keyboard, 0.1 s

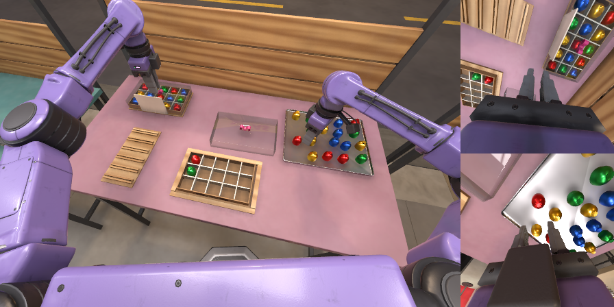R 283 531 401, -1 100 0, 70 1 71, 42. L -264 435 544, 0 100 0, 4 0 100, 17. Base. Head -2 58. Camera 1467, 0 85 53, 100 0 0

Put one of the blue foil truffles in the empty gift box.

R> d22 f1 w5 q3
